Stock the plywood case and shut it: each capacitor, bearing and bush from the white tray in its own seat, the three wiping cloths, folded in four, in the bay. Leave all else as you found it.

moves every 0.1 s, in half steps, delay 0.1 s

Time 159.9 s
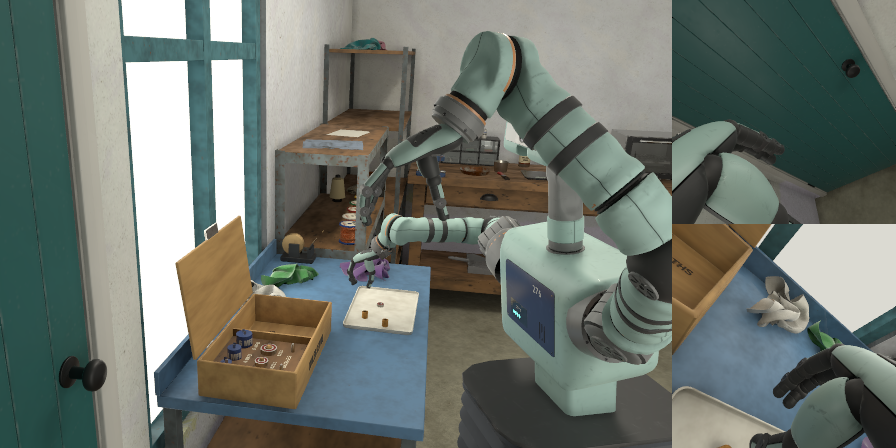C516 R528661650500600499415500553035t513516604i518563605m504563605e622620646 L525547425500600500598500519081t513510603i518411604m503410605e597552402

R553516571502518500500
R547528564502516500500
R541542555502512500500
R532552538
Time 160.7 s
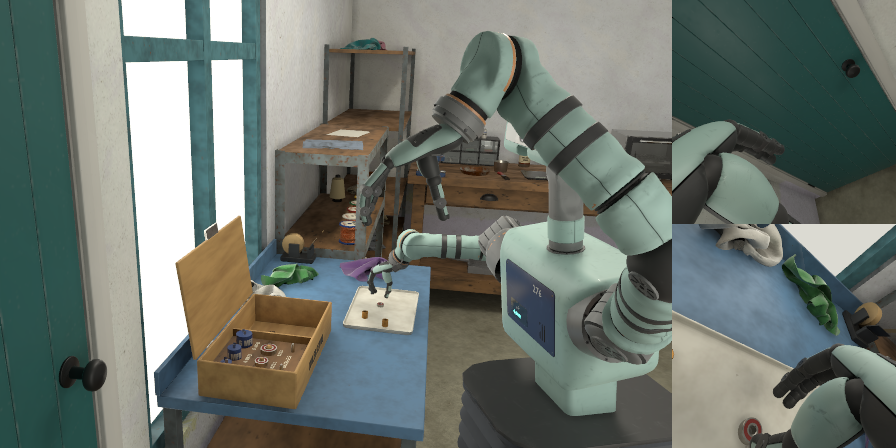C516 R541679668500600500422500563035t513516604i518563605m504563605e632630639 L525547425500600500598500519081t513510603i518411604m503410605e597552402

hold
hold
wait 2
R502498498
hold
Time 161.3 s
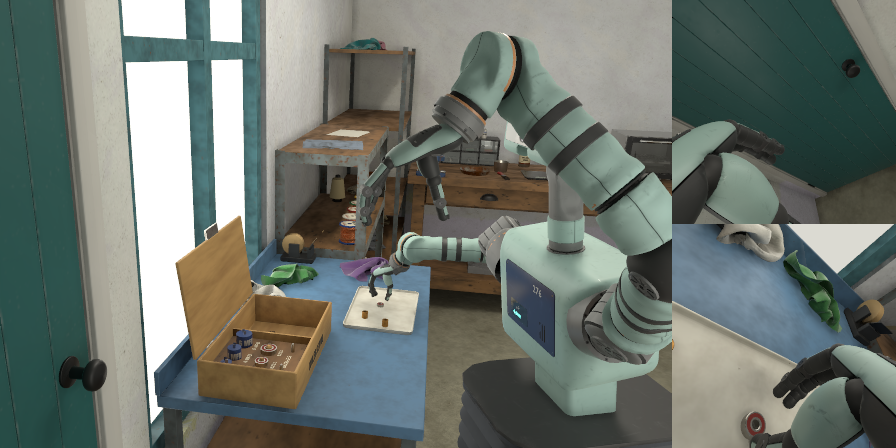C516 R541679669500600500422500563035t513516604i518563605m504563605e632630639 L525547425500600500598500519081t513510603i518411604m503410605e597552402

R500496498
hold
hold
hold
R504500499
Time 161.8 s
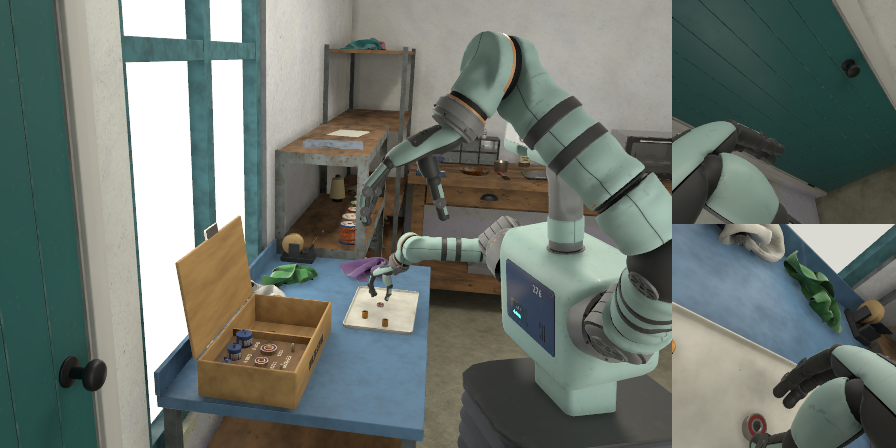C516 R541679668500600500422500563035t513516604i518563605m504563605e632630639 L525547425500600500598500519081t513510603i518411604m503410605e597552402

R504504499
R502508500
R502510500
R502510500500502500500
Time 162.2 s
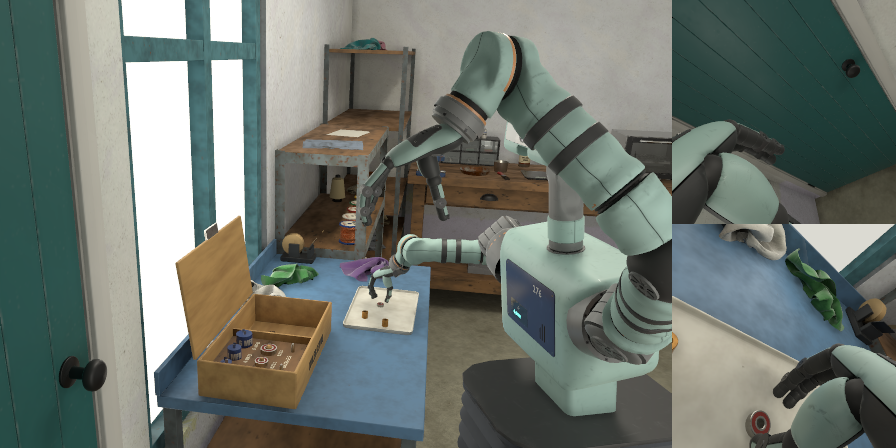C516 R541681668500600500422500563035t513516604i518563605m504563605e632632639 L525547425500600500598500519081t513510603i518411604m503410605e597552402

R502510498
R502512498
R504512499
R504506499
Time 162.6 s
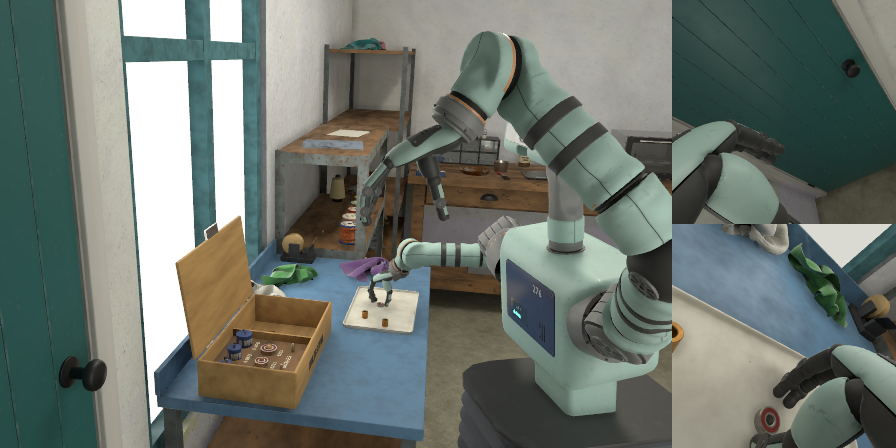C516 R541685668500600500423500564035t513516604i518563605m504563605e632634638 L525547425500600500598500519081t513510603i518411604m503410605e597552402

R502502500
R502500500
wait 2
Rt500505500i500495500m500495500
hold
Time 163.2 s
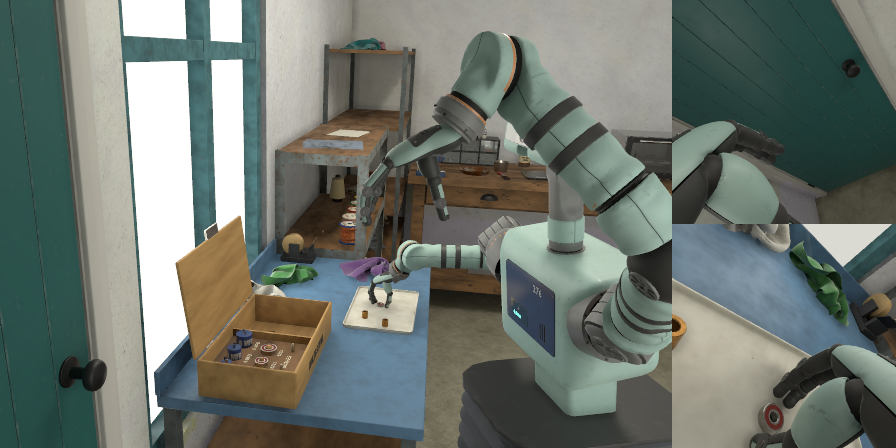C516 R541685668500600500423500563034t513516604i518563605m504563605e632634638 L525547425500600500598500519081t513510603i518411604m503410605e597552402

hold
Rt500504500i500495500m500495500
Rt500504500i500495500m500495500
Rt500504500i500495500m500495500
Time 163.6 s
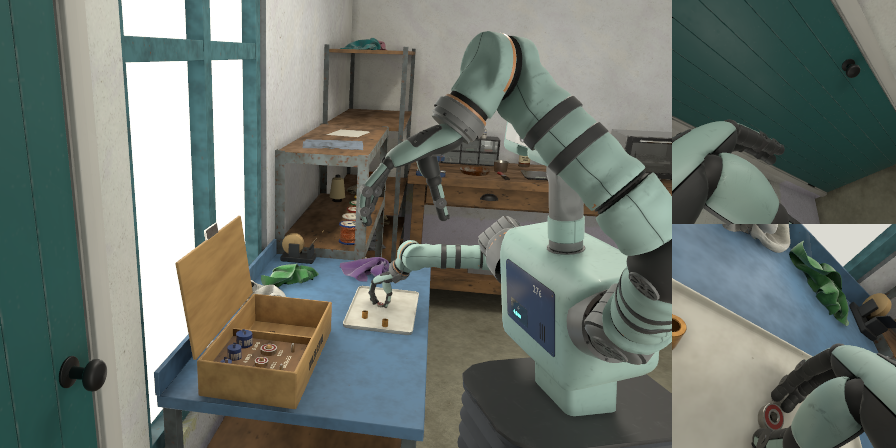C516 R541685668500600500423500564024t513521604i518558605m504556605e632634638 L525547425500600500598500519081t513510603i518411604m503410605e597552402

Rt500504500i500495500m500495500
Rt500504500i500495500m500495500
Rt500499500i500494500m500499500
Rt500503499i500498499m500499499
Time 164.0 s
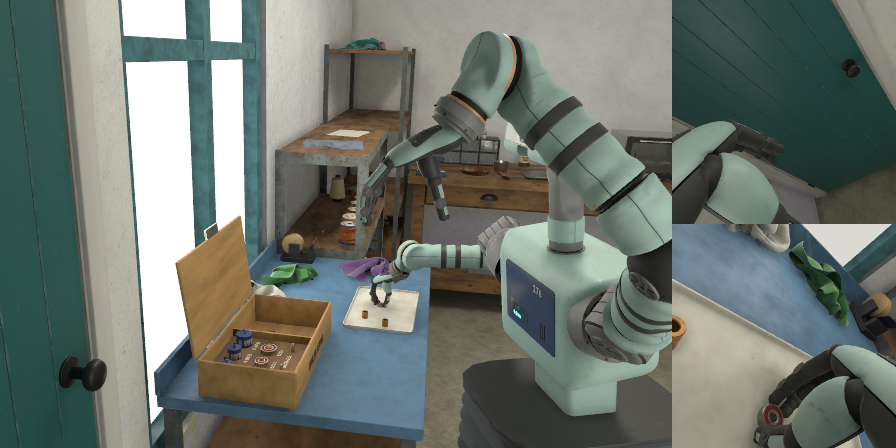C516 R541685668500600500423500564017t513523605i518553606m504552606e632634638 L525547424500600500598500519081t513510603i518411604m503410605e597552402

Rt500508498i500496498m500498499
Rt501514496i500494497m500497498
Rt501514497i500493498m500496499
hold
